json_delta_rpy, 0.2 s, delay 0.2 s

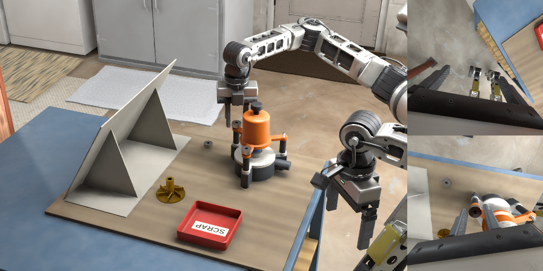R 441 -373 139, 0 0 -100, -96 29 0, 36. L 434 213 233, 0 0 -100, 0 -100 0, 110. Base. Camera 949 947 963, -25 -81 -52, -95 30 -1

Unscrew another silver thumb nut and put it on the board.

{"right": {"grip": 0.00}}
